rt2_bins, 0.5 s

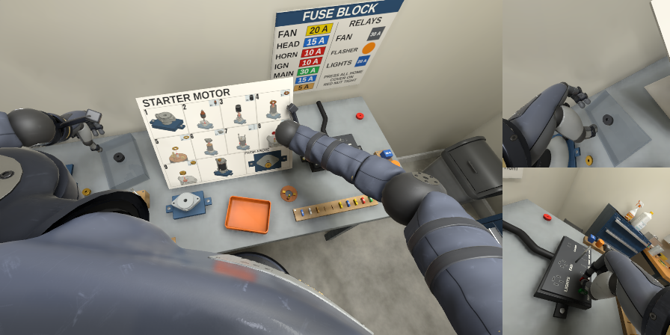R 552 -48 45, 13 -17 -98, 41 -89 21, 0, tips 14 45 121, 16 57 126, 7 45 63, -11 42 56, -22 41 51. L 276 574 161, 0 0 -100, -75 -66 0, 44, tips 15 -17 124, 23 -77 125, 6 -76 125, -10 -40 66, -21 -39 60. Base. Head 23 63. Camera 104 25 710, 42 18 -89, 39 -92 0

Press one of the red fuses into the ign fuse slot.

0 128 129 127 126 128 128 255 128 128 128 128 127 127 128 128 128 128 128 128 128 128 128 128 128 128 128 128 128 137 128 128 128 128 128 128 128 128 128 128 128 128 128 128 128 128 128 128 128 128
